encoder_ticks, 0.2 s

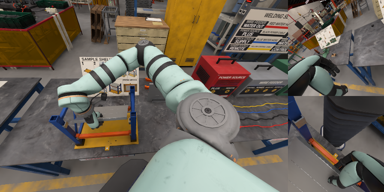R joints 87 49 -86 115 -122 98 102, 390 -143 947, 36 -52 -77, -57 54 -63, 3, tips 11 29 105, 17 48 105, 3 42 105. L joints 28 60 23 114 114 -131 68, 439 407 1121, 0 -11 -99, -100 3 0, 34, tips 13 -16 104, 18 -62 105, 3 -63 105. Torso joints 277. Base. Head -49 45. Camera 94 -61 1404, 40 -54 -74, -75 -65 7
3042,2609,1073,3360,666,3162,3206,3,11,29,105,17,48,105,3,42,105,2361,2732,2308,3341,3350,563,2817,34,13,-16,104,18,-62,105,3,-63,105,277,0,0,2048,1487,2555

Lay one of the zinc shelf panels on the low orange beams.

3048,2553,1031,3380,586,3179,3291,0,12,43,100,17,39,102,3,38,103,2361,2732,2309,3341,3351,563,2816,33,13,-17,104,18,-62,105,3,-62,105,277,0,0,2048,1488,2555
